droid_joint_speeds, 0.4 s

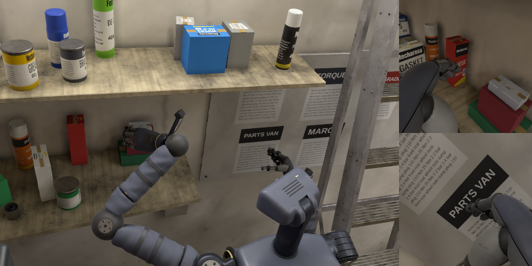R joints 18 6 9 132 33 -59 73, 557 -183 1350, 58 81 1, 81 -58 11, 96, tips 15 -12 123, 21 106 124, 4 106 125, -13 107 122, -28 104 102. L joints 120 60 -69 112 56 -110 111, 522 341 1541, 69 -13 -71, -37 -91 -19, 96, tips 15 24 116, 21 -118 117, 4 -118 118, -13 -119 114, -28 -113 96. Torso joints 867. Camera -565 523 2394, 76 -26 -59, -26 -96 10

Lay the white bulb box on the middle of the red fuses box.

done
